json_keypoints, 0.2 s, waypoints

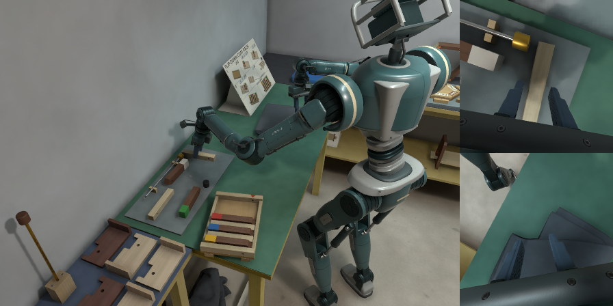R 428 8 141, -19 3 -98, 14 99 0, 40. L 522 505 42, 19 17 -97, 67 -74 0, 40. Base. Camera -663 980 989, 70 -38 -60, -50 -87 -3
{"right": {"points": [450.3, 4.6, 258.7, 423.6, -22.0, 140.8, 432.3, 37.7, 140.8]}, "left": {"points": [498.4, 484.4, 157.5, 541.7, 482.8, 41.6, 501.4, 527.7, 41.6]}, "base": [0.0, 0.0, 0.000]}

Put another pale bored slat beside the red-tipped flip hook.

{"right": {"points": [450.5, 4.1, 258.8, 423.8, -22.4, 141.0, 432.5, 37.3, 141.0]}, "left": {"points": [498.5, 484.2, 149.5, 542.2, 482.6, 33.6, 500.8, 527.9, 33.6]}, "base": [0.0, -0.2, -0.001]}
